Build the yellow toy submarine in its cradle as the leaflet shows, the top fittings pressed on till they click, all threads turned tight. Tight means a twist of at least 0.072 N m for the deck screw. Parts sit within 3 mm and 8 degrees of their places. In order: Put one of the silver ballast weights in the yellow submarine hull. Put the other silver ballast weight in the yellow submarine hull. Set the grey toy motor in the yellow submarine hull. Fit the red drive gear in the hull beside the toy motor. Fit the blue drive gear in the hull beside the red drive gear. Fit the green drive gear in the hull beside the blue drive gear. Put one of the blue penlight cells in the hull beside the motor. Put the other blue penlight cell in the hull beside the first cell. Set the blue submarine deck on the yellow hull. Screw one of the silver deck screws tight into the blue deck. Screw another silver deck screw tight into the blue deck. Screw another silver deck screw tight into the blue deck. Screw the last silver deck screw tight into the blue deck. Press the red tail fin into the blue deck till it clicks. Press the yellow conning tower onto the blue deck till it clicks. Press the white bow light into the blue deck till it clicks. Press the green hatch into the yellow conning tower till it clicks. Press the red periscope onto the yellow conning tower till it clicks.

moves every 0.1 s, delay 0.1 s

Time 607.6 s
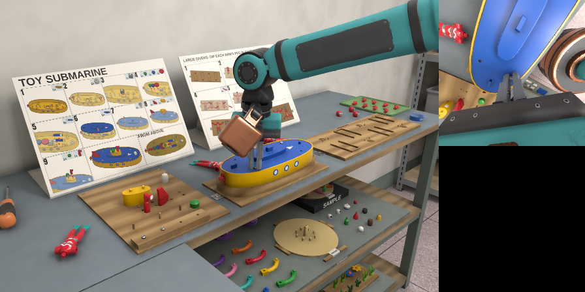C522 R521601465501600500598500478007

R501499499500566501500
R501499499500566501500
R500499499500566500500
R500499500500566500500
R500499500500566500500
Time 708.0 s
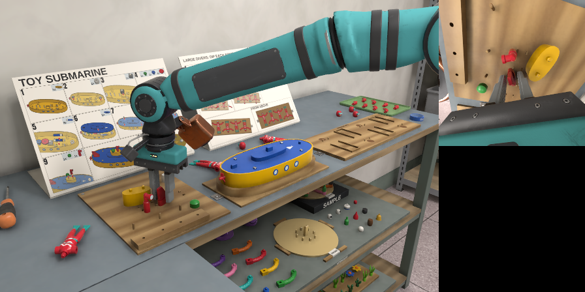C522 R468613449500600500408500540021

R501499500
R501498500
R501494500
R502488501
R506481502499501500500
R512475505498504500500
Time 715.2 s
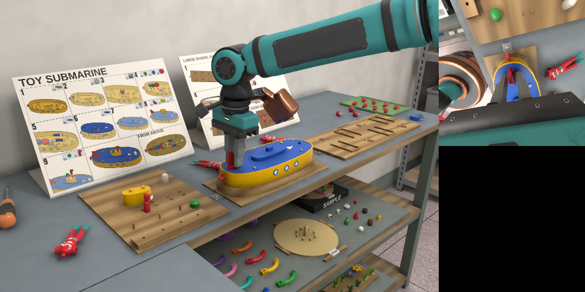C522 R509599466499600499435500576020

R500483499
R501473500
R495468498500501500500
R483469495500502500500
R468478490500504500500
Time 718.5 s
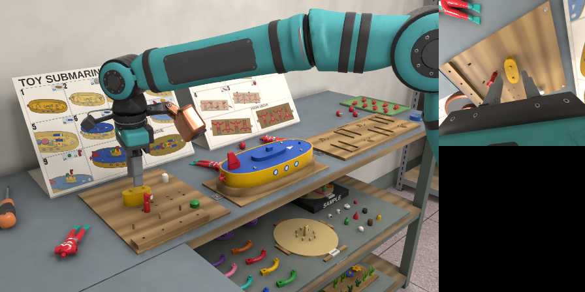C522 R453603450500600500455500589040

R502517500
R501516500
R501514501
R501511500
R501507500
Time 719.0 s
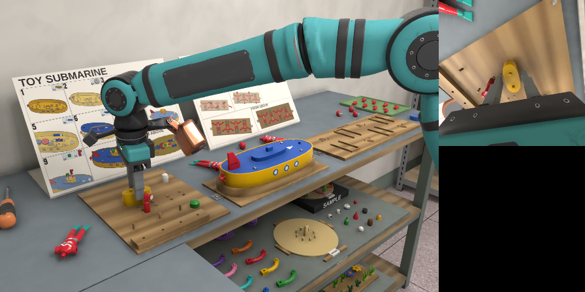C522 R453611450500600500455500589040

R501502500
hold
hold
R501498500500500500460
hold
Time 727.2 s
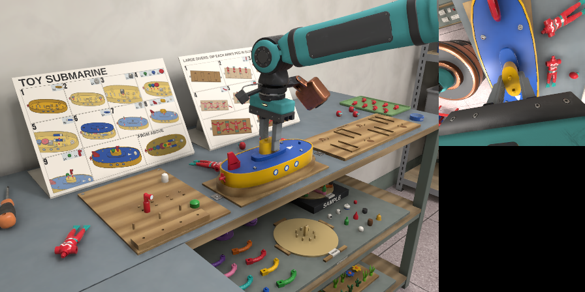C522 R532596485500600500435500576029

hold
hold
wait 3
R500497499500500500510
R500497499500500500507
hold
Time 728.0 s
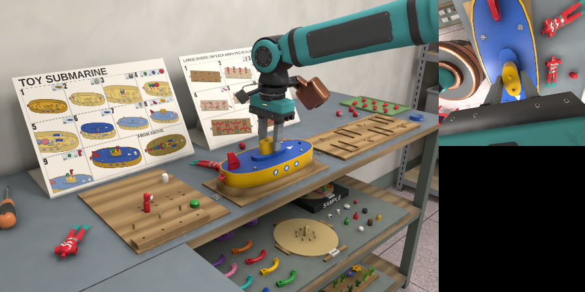C522 R532596485499600500435500576038

hold
R501496500
R501491499
R500484499
R497476498
R487470498
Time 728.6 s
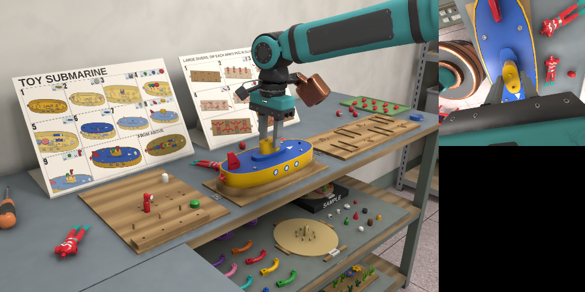C522 R532593485500600500435500576036

R470468496
R453476493
R442490491
R438503490
R437512491
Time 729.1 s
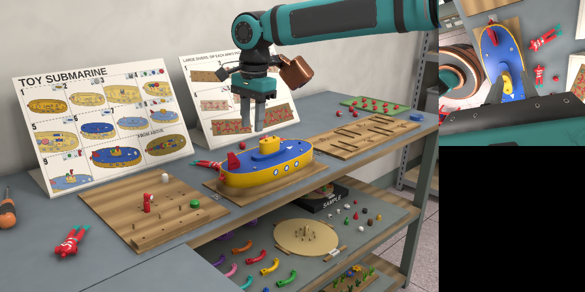C522 R518583483500600500435500576036

R438517491
R439520491
R440522491
R440523491
R443523492
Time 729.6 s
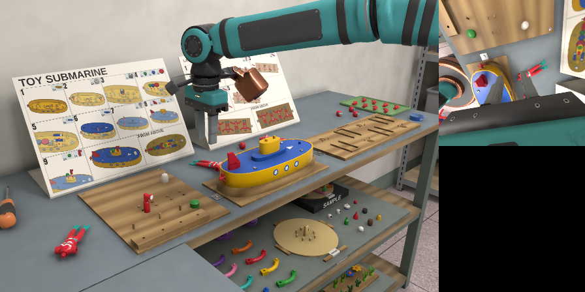C522 R490590479500600500435500576036

R448523492
R458520494
R470515495
R483510497
R492506498
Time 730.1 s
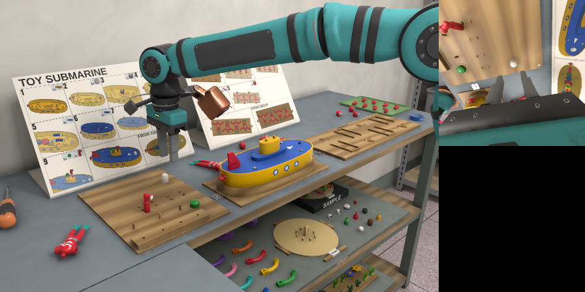C522 R468601476500600500435500576036

R498504499
hold
hold
hold
hold
hold
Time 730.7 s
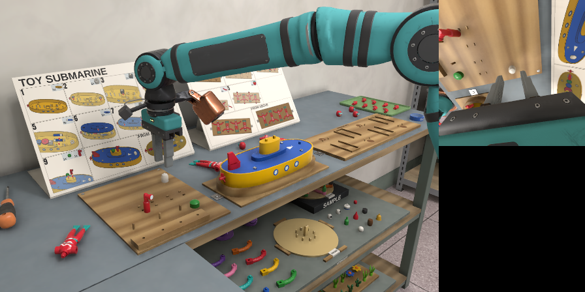C522 R466603475500600500435500576036

hold
R501499501
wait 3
R501506499500500500492
R501514499
R501521499
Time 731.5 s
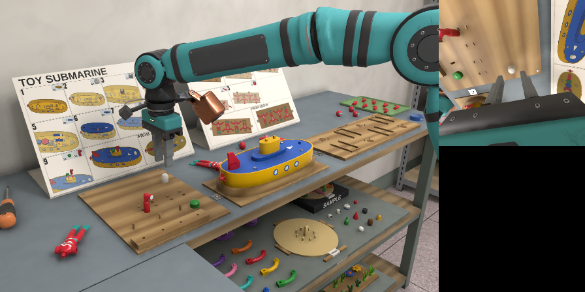C522 R466603476500600500435500576028

R500521500
R501518500
R501514500
R501509500
R501505500
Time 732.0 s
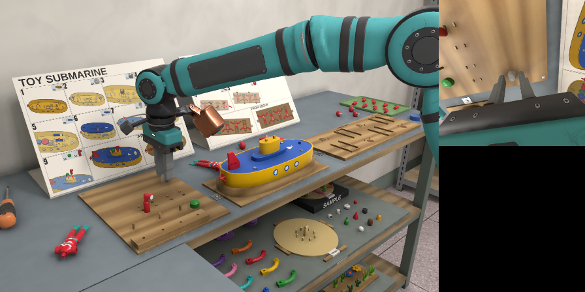C522 R466612476500600500435500576028

hold
hold
hold
R501499500500500500472
hold
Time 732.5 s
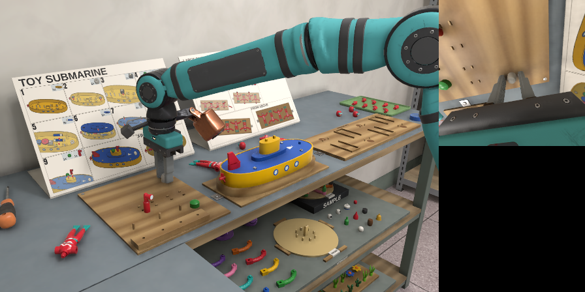C522 R466614476500600500435500576028

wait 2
R500498499
R500494499
R501488500
R504478501
R509470502
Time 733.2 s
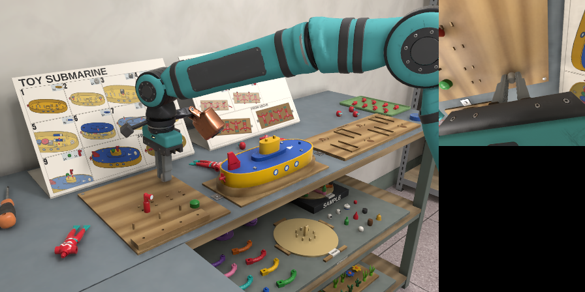C522 R465613476500600500435500576017

R522463506499500499500
R537460511
R551463516498500498500
R559469518498500498500
R562477519498500498500
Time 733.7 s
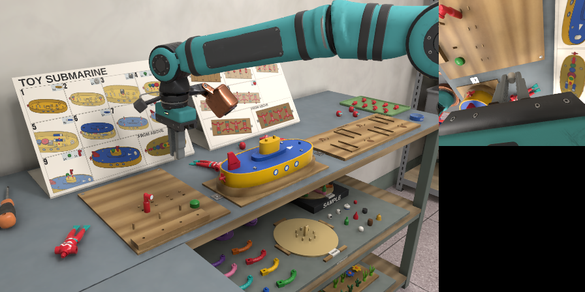C522 R477598479501600499435502576017

R563481520498500498500
R564485520498500498500
R565487520498500497500
R565489520498500497500
R565491520498500497500
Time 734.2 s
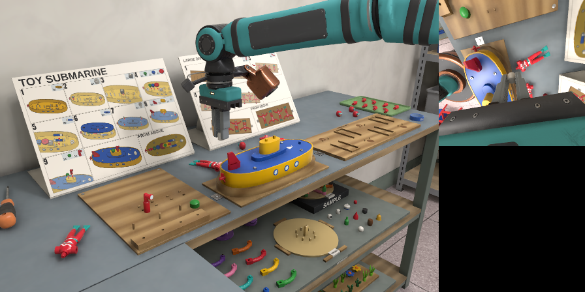C522 R504590488503600495435506576017

R565493520498500497500
R565495520498500497500
R565499520498500498500
R564502519498500498500
R560509518
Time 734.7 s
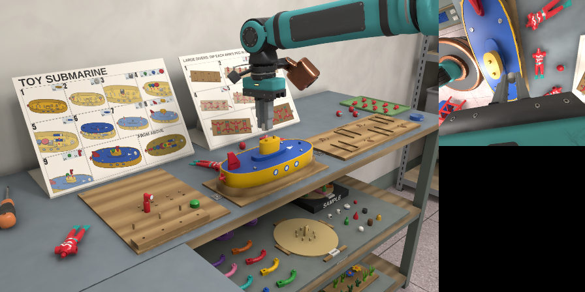C522 R533587498507599491436511576017

R553514516499500498500
R538517511
R523517507
R510512502
R504508500
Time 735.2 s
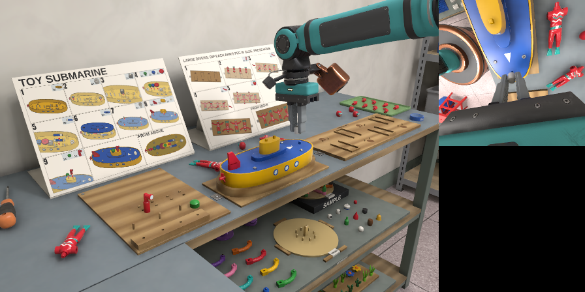C522 R554593505508599489436514576017

R501503499
hold
hold
R500499499
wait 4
R500499498
hold
hold
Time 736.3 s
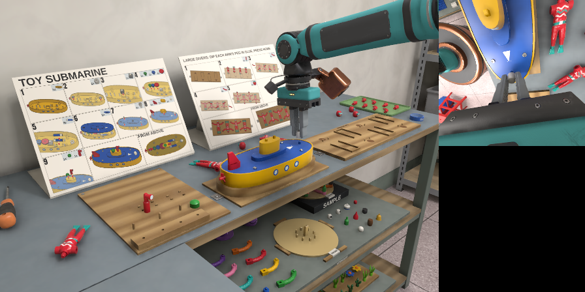C522 R555596505509599489436514576017

hold
R500501498
R500504498
R500505498
R501504499
R501502499
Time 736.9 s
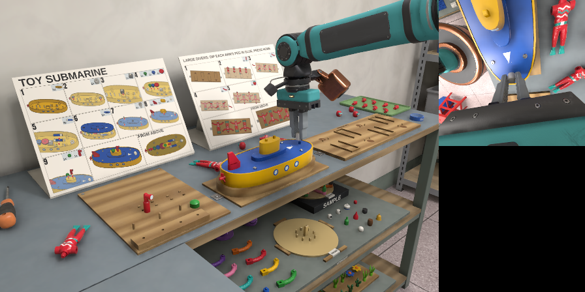C522 R554597505509599489436514576017

R501501498
R502500498
hold
R501499497501500501500
R500499496503500502500
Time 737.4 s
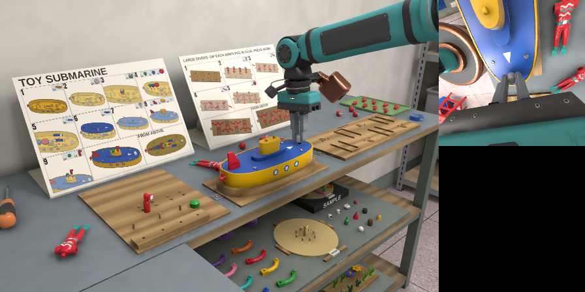C522 R555598505509599489436514576017

R500500497505500504500
R501500499507500505500
R501501500507500506500
R500501499506500505500
R500502499
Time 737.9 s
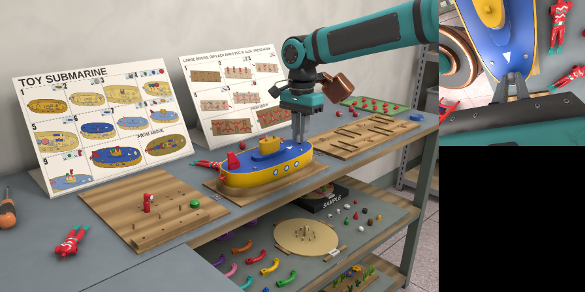C522 R555599505503600497435504576017

R500503499
R500503499
hold
hold
hold
R500502499
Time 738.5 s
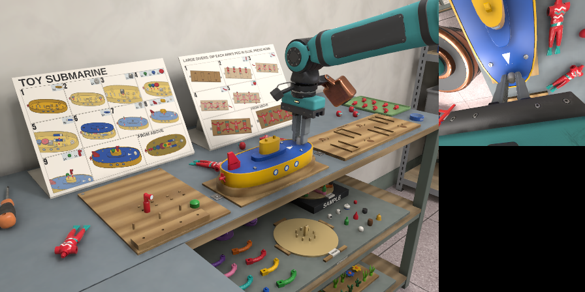C522 R555600505500600500435500576017

R500504499
R500506499
R500508499
hold
hold
hold
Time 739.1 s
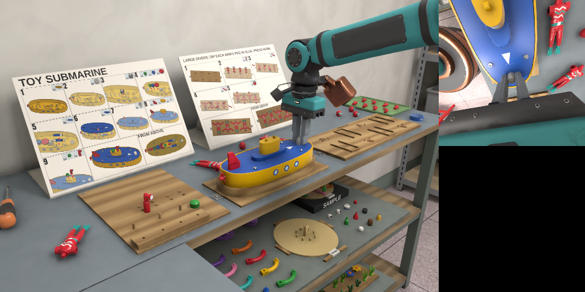C522 R555600505500600500435500576017

R500503499
R500499499
R500497499
hold
hold
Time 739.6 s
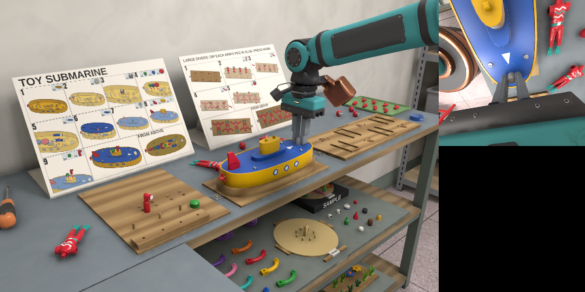C522 R555600505500600500435500576017

hold
hold
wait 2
R500497498500500500510
R500497498500500500508
hold
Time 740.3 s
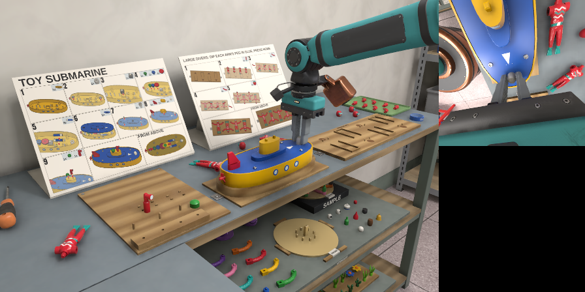C522 R555600505500600500435500576026

hold
R501497499
R501492499
R500484497
R499475494
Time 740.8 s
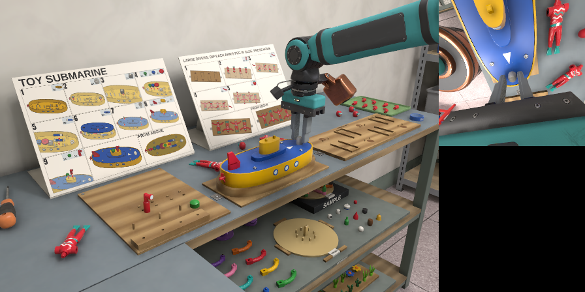C522 R555598504500600500435500576025

R495470482500501500500
R490468466500503500500
R482473451500504500500
R474483443500505500500
R468493442500505500500
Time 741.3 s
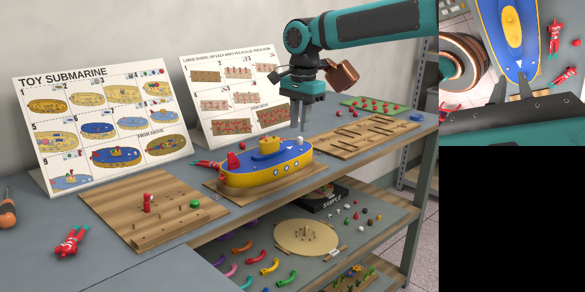C522 R551586492500600500438500579025

R463501443500506500500
R460505446500506501500
R456509449499506501500
R453511453499505501500
R450514456499505500500
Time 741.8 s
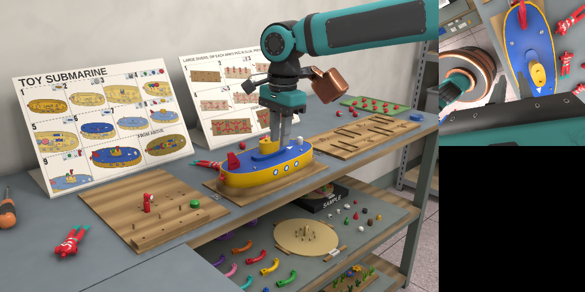C522 R534588468500600501446500584025

R447515459499506500500
R445515462499506501500
R443516467500506501500
R441516471500505501500
R441517478500504501500
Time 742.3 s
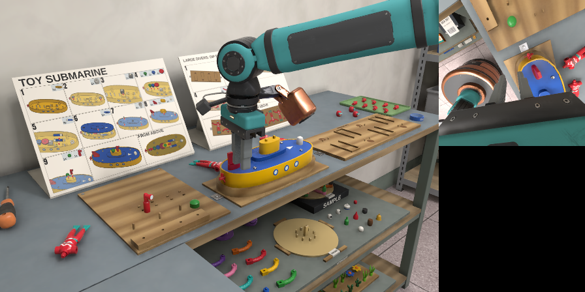C522 R510594451500600501453500588025

R443517484499504500500
R452515490
R465512495
R479508498
R490505500
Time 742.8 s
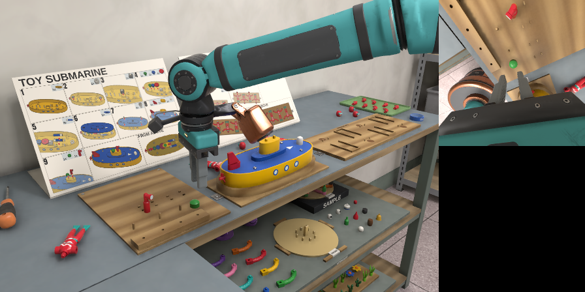C522 R488601445501600500457500590025

R496503501
R499501501500500501500
hold
R501499500
hold
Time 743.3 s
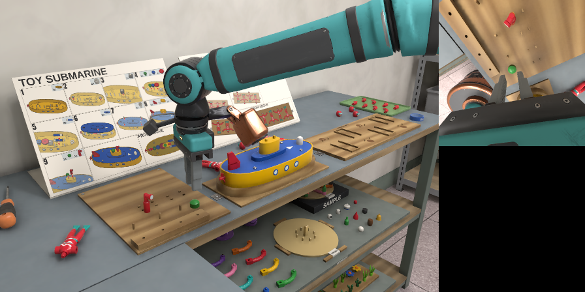C522 R486603445500600500457500590025

hold
hold
hold
R502499501
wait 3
R501506500500500500508
R501514500
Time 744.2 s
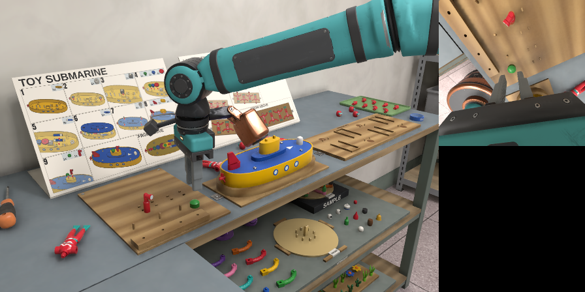C522 R487603445500600500457500590025

R501521500
R500521500
R501518500
R501514500
R501510500
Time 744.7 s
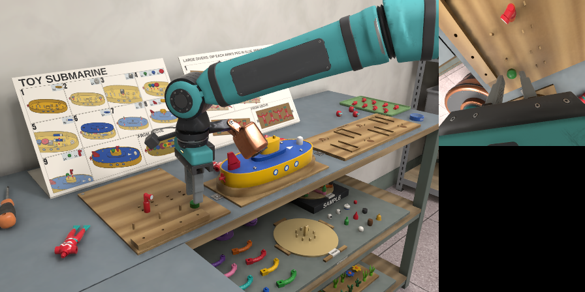C522 R487611445500600500457500590033

R501506500
hold
hold
hold
R501499500500500500468
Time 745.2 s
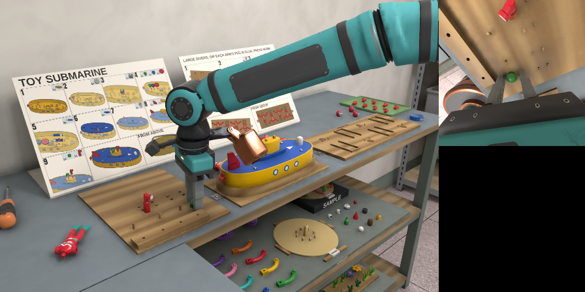C522 R487614445500600500457500590033

hold
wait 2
R501498499
R501494499
R501488500
R501478500
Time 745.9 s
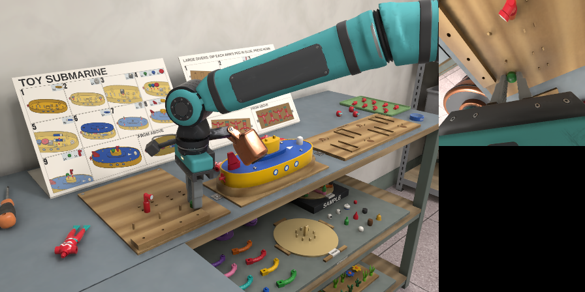C522 R487614445500600500457500590021

R501469501
R504458503499499500500
R509452507499497499500
R520451516498495499500
R530456524497494498500
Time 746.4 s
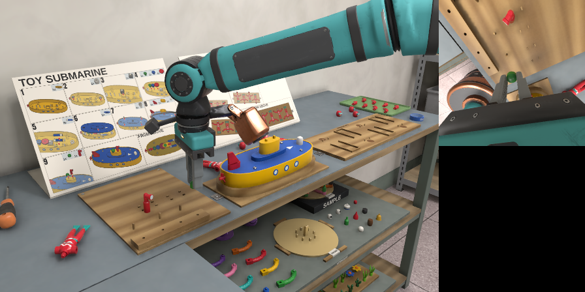C522 R488600446501600499456501590021

R539464533496493498500
R544472538496492497500
R548480541497491497500
R549486542497491497500
R550490542497492498500
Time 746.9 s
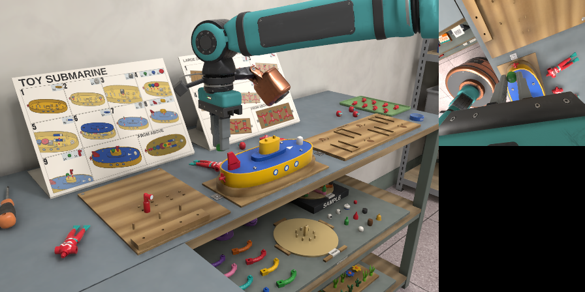C522 R503585460504600494446507584021

R549494542497493498500
R546499539497493498500
R541503535498494498500
R531506526
R521507517
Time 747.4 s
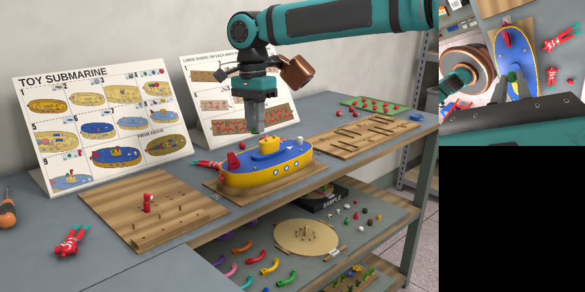C522 R524583479508599489437513577021

R511507508500500499500
R505506503
hold
hold
hold
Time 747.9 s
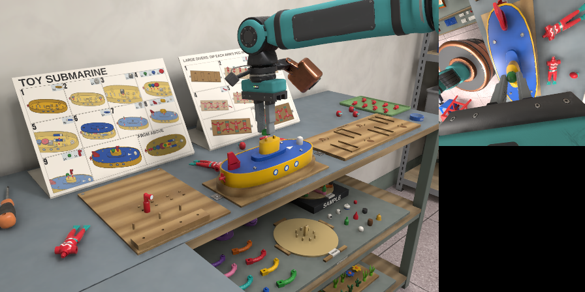C522 R529586484509599489436514576021

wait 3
R500499499
hold
hold
R500502499
R500504499
R500505499
R500504499
R501503499
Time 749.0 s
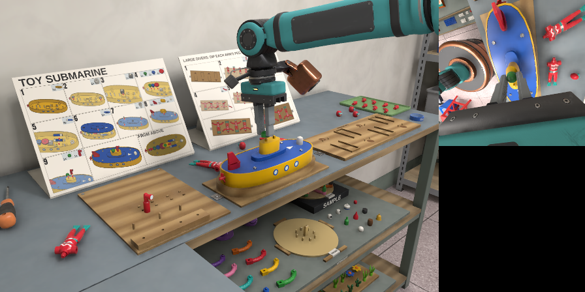C522 R529587484509599489436514576021

hold
R503500499
R503499498
R502500497501500501500
R500500496503499502500
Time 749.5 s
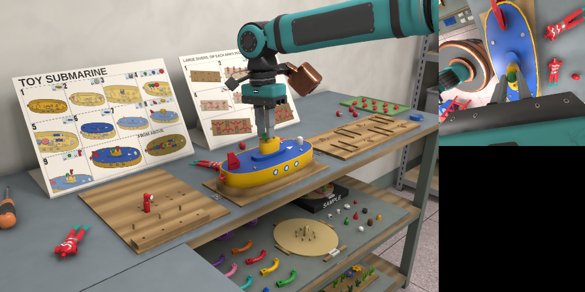C522 R530588483509599489436514576021

R500500497505499504500
R501501499507500506500
R501501500506500506500
R500501499506500505500
R500502499
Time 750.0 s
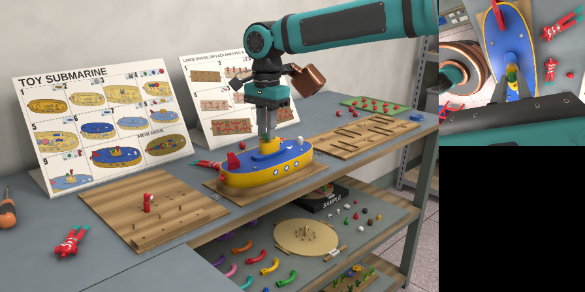C522 R530588483503600497436504576021

R500502499502500502500
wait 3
R500502499
R500504499
R500506499
R500508499
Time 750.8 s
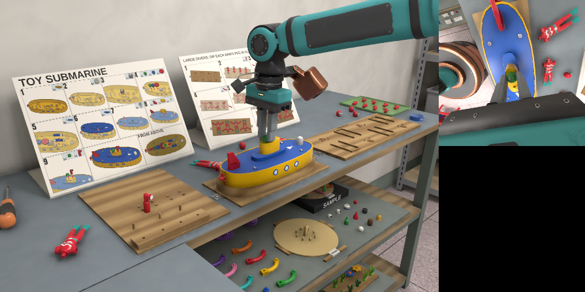C522 R529590483500600500435500576021

R500509499
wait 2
R500503499
R500499499
R500498499
R500497499
hold
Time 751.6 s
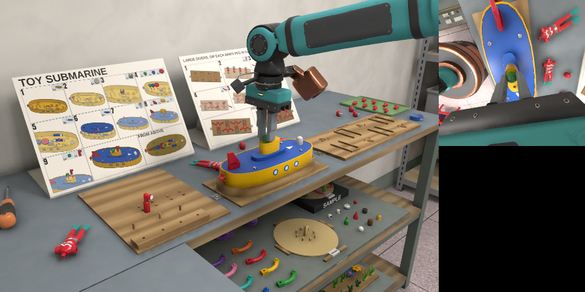C522 R529590483500600500435500576021

hold
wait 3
R500497499
hold
R500497499
hold
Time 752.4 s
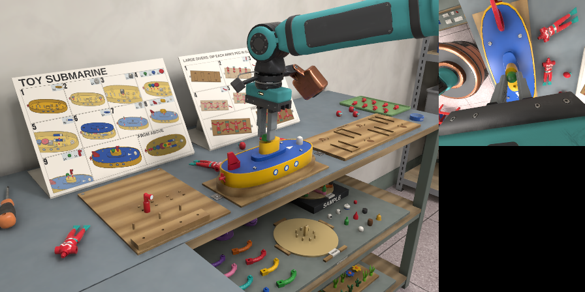C522 R529589483500600500435500576021

R501500499
R501502499
R501504499
R500504499
R500505499
R500507499
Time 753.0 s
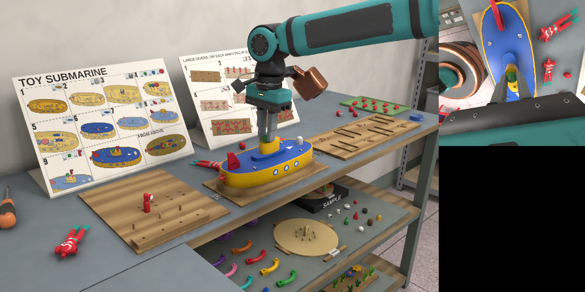C522 R529590483500600500435500576021

R500509499
R500511499
R500513499
R500514499
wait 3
R501506499
R500499499
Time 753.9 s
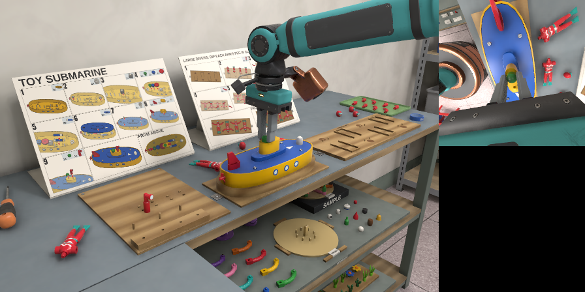C522 R529590483499600500435499576021

R500497499
hold
R501497498
hold
hold
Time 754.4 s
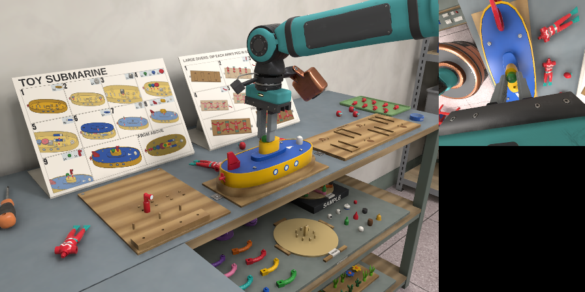C522 R529590483500600500435500576021

hold
hold
R500497499500500500510
R500497499500500500508
hold
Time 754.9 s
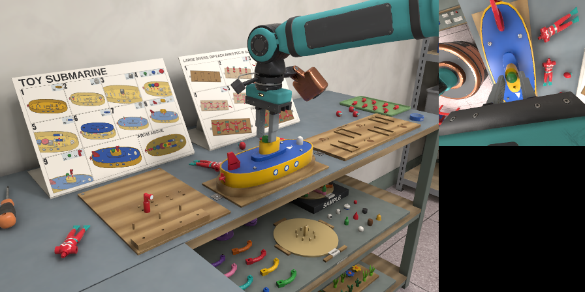C522 R529589483500600500435500576031

hold
R501498499
R501495499
R501489499
R501483499
